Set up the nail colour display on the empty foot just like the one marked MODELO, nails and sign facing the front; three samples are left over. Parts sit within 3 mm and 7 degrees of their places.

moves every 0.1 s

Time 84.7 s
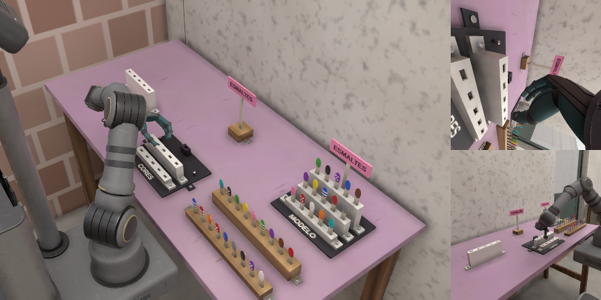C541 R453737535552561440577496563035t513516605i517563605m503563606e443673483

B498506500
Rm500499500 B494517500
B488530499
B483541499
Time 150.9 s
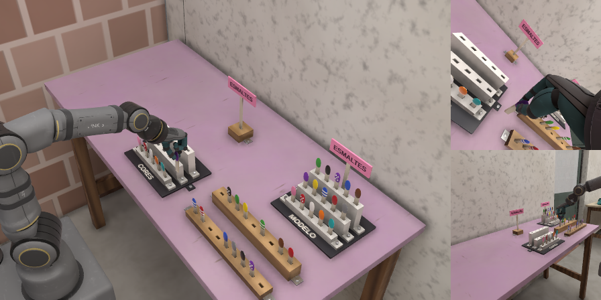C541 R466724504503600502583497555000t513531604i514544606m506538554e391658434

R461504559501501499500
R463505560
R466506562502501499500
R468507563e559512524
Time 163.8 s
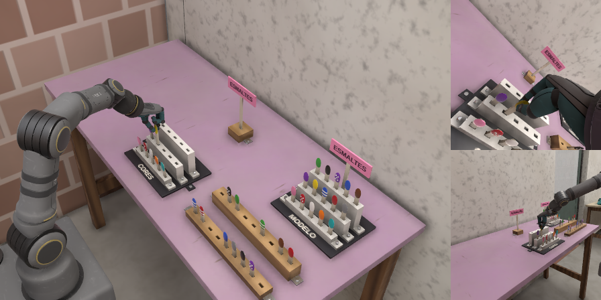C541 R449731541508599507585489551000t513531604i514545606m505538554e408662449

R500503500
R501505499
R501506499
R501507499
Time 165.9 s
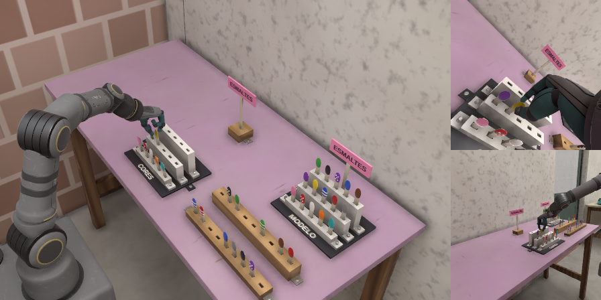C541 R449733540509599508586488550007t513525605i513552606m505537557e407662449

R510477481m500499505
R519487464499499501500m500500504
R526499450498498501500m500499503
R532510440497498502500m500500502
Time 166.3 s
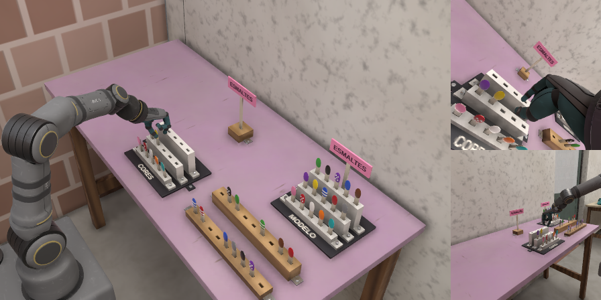C541 R454728532508599507585489551008t513525605i513554606m505537561e403660442

R534515436497497503500
R534517435497497504500m500500501
R535516434497497504500
R535515434496497503500
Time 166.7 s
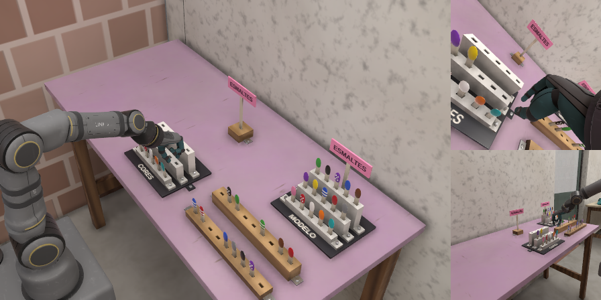C541 R466734508504600504584495555007t513525605i513554606m505536562e398658435

R535513434496497503500
R535510435496496503500
R534507437
R528505449
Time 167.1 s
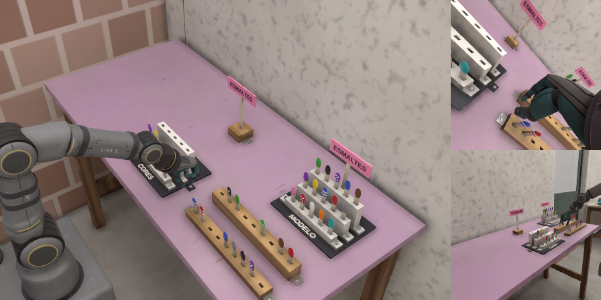C541 R477738487501600501582499558007t513525605i513554606m505536562e397658431

R521504462499499501500
R512503478
R506501489
hold
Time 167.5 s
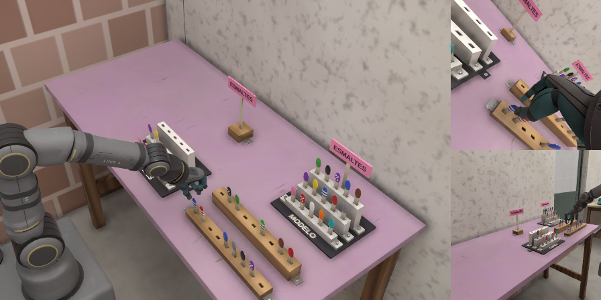C541 R481738479500600500581500558007t513525605i513554606m505536562e398658430

hold
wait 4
R500501501
hold
hold
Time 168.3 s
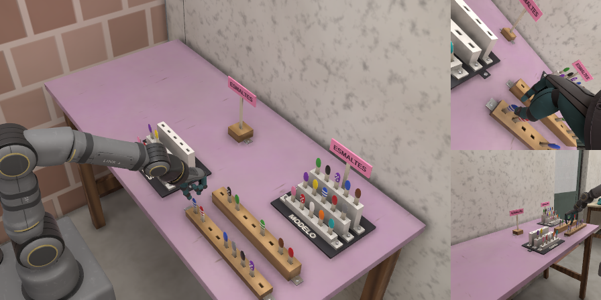C541 R480739479500600500581500558007t513525605i513554606m505536562e398658430

hold
hold
R501507500
R501515500500499500500t500503500i500496500
R501521500t500505500i501494500
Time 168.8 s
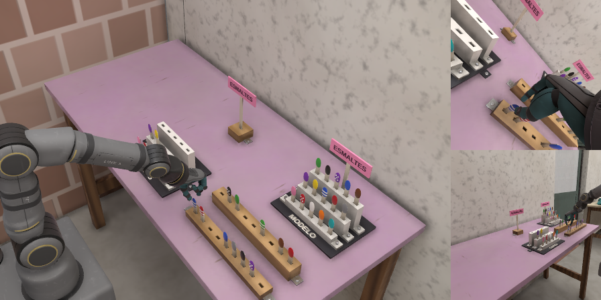C541 R480740480500600500581500558007t513526605i513553606m505536562e398658431

R501522500t500505500i501493500
R501516500t500505500i501493500
Rt500505500i501493499
Rt500505500
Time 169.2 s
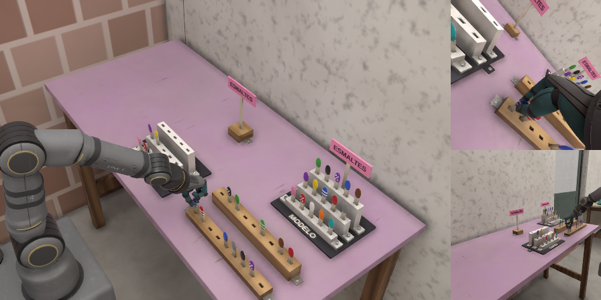C541 R481746480500600500581500559000t513531605i514546606m505536562e401658432

R500499499t500503498i501495498
R500494500t501507497i501492497m500500498
R500486501m500500497
R497476507t501508498
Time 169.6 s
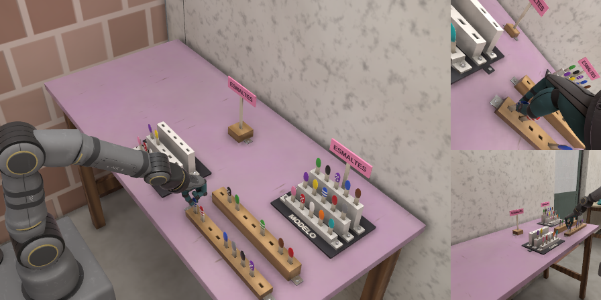C541 R480745480500600500581500559000t513531604i514545606m505536561e400658432

R491470515m500500497
R483471529
R476475542500500499500
R471482552501501499500m500500497
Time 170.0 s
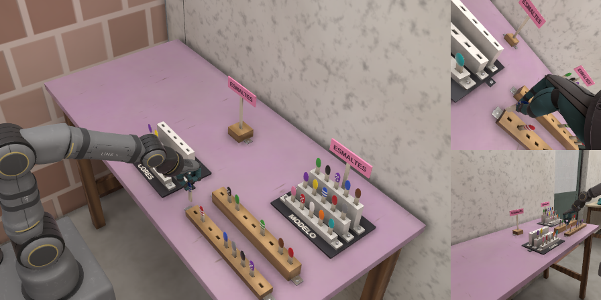C541 R476736487500600500581500559000t513532605i514545606m505536558e396658430

R470485556501502498500
R470488558502503498500
R471490559502503498500
R471492560502503499500m500501499
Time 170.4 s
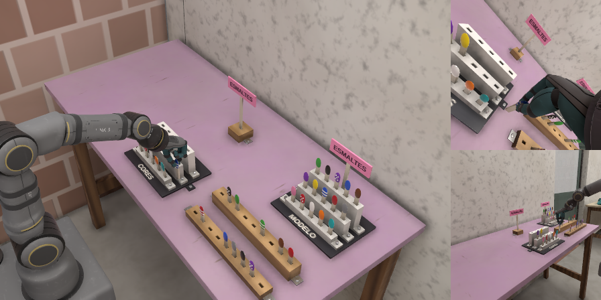C541 R466731506503600501582497557000t513532605i514545606m505537555e396658433

R472494560502503499500
R474496559502502499500
R477498556502502499500
R482501545502501499500
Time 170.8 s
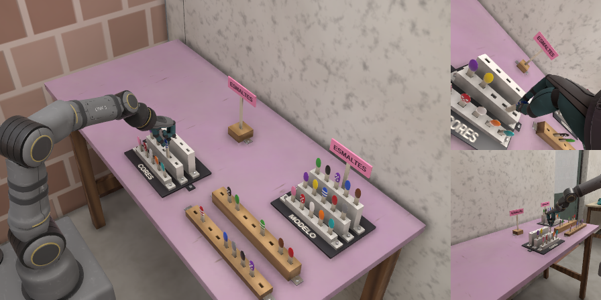C541 R458730525504600502584495555000t513532605i514545606m505537555e403659440

R488503533
R494503518
R498502508
hold
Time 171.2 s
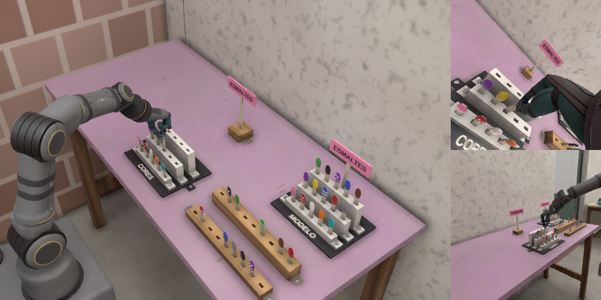C541 R454731534505600503584494554000t513532605i514545606m505538555e406661445

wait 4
R501499499
hold
hold
R501500499
hold
hold
R501500500499501501500
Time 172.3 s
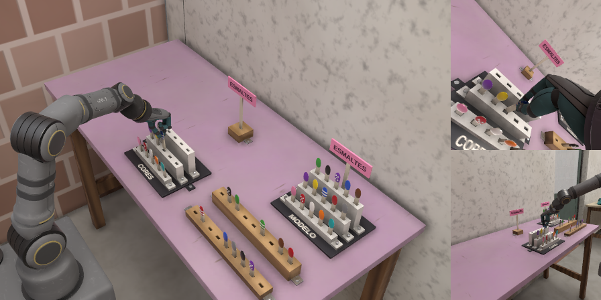C541 R455731533505600503584494554000t513532605i514545606m505538555e406661445

R501500501496502502500
R501501501
R501503500496501502500
R500506500
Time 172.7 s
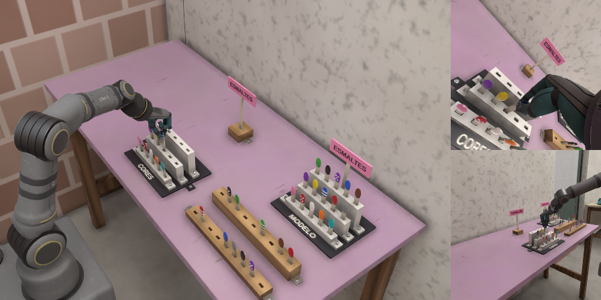C541 R455731534503600500585498553000t513532605i514545606m505538555e408662447

R500507500
R500507500e505501501
R501507499
R501507499
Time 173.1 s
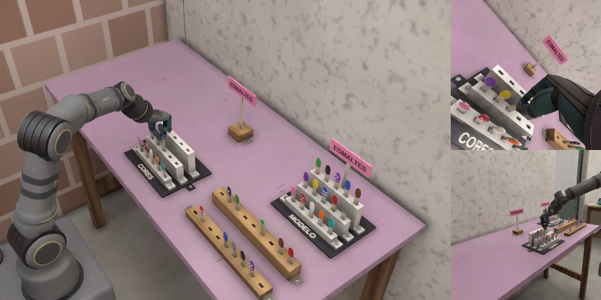C541 R454733534502600499585499553000t513532605i514545606m505538555e409662447

R501508499
R501508500
hold
hold
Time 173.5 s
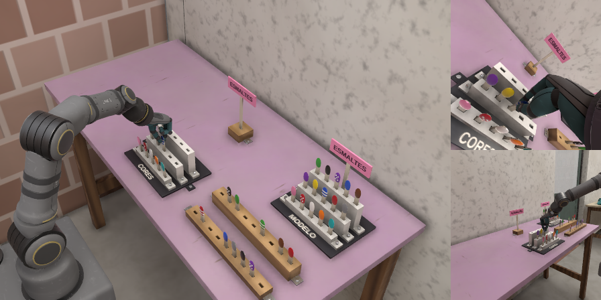C541 R455736534502600499585499553000t513532605i514545606m505538555e410662448

hold
R500500499
hold
hold
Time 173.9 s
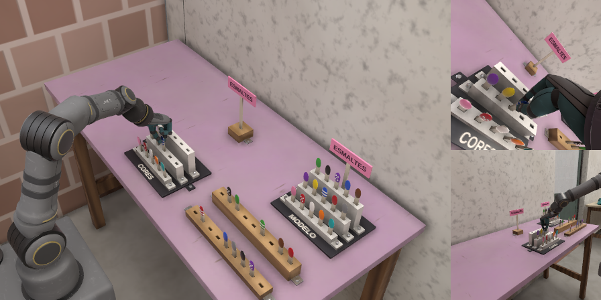C541 R454736534502600499585499553000t513532605i514545606m505538555e410662448

R501499500t501505499i501496499
Rt500501500i500499500
Rt500499500i500501500
R501499499t500498500
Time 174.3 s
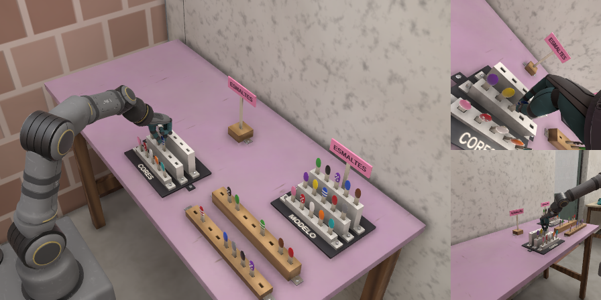C541 R455736534502600499585499553000t513530605i514546606m505538555e410662448

Rt500498499i500502499
R501498499t500497500i499503500
R500492500t500494500i499508500m500500502
R501484499t500495500i499506500m500499504
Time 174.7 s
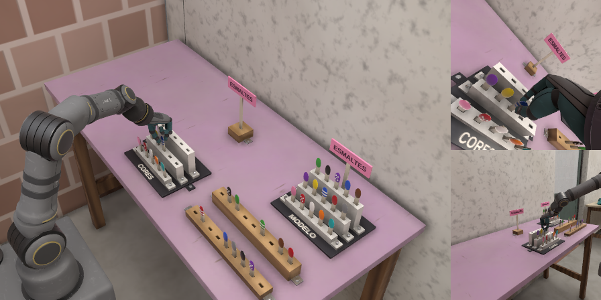C541 R455735534502600499585499553006t512526605i513551606m505537556e410662448

R505476494t500497500m500500504
R512473487m500501503
R524478474m500500502
R535486462m500500502
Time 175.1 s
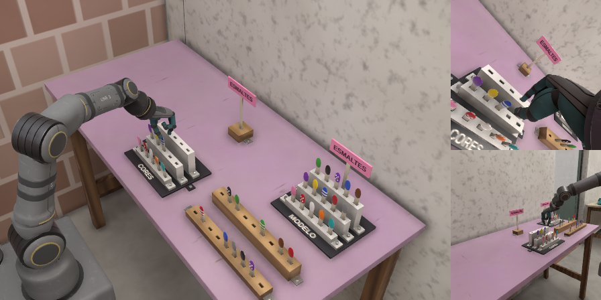C541 R459727529502600499585499553009t512524605i513553605m505537560e407661444

R543495453t500501500
R547501449500499500500m500500502
R547503447
R548505447
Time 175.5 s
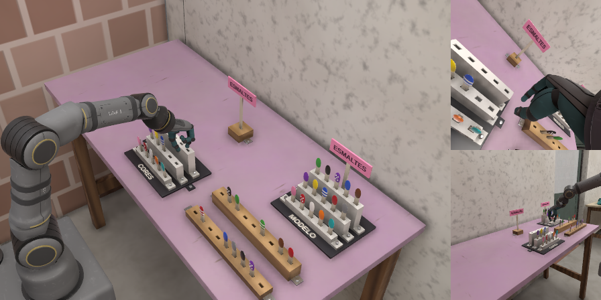C541 R473727513502600499584499554008t512525605i513553605m505537562e405659438

R547505447500499500500
R547506447
R547505447500499501500
R547505447500499501500
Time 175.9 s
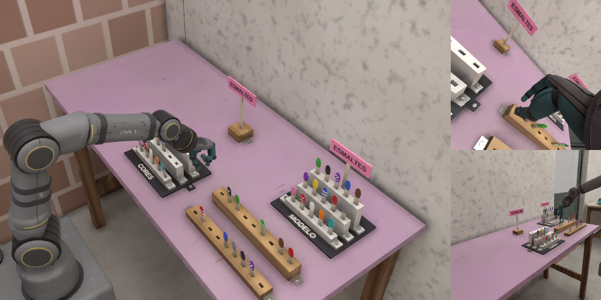C541 R486729498502600499584499554008t512525605i513553605m505537562e406659436

R547505447
R547505447500498500500
R547505446
R547505446500498500500
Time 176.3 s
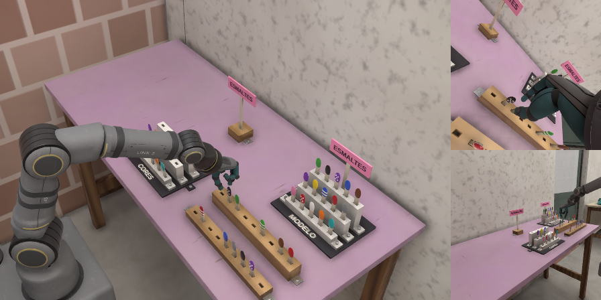C541 R503731478501600499583500556008t512525605i513553605m505537562e413660433

R546505447
R546505447500498500500e533513482
R546504447
R546503446
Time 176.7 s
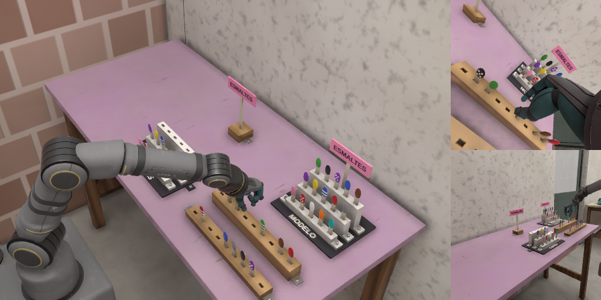C541 R518732461500600500582500557008t512525605i513553605m505537562e423664428

R546502446500499500500
R546502446
R545502447
R542501450
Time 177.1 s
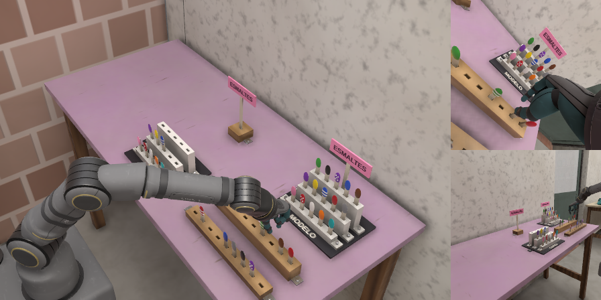C541 R531733446500600500581500558008t512525605i513553605m505537562e435672422

R534502459
R525502470
R514502483
hold
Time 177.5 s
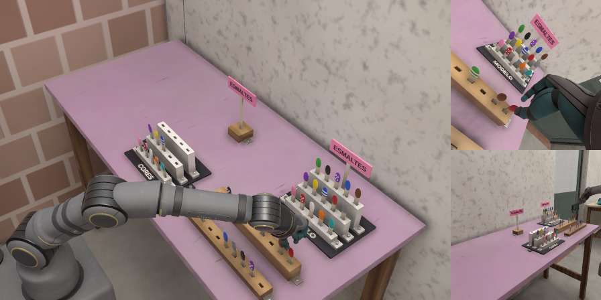C541 R541733434500600500581500558008t512525605i513553605m505537562e443680418

hold
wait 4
R500500502
hold
hold
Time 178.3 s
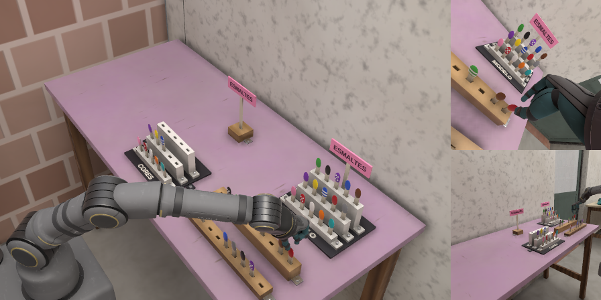C541 R541734434500600500581500558008t512525605i513553605m505537562e443681418

hold
hold
R500507500
R500515500500499500500t500504500i500497500
R500521500t500506500i501495500
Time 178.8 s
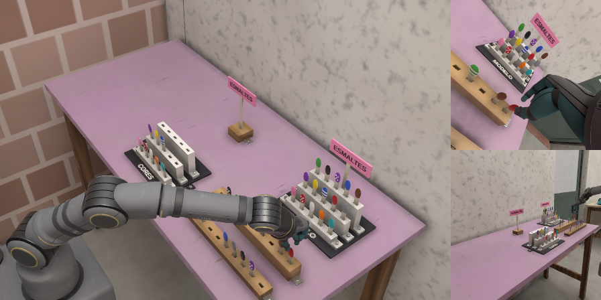C541 R541735434500600499581500558007t512526605i513553606m505537562e443681418

R500522500t500506500i501494500
R500516500t500506500i501494500m500499501
Rt500506500i500494500
Rt500506500i500494500
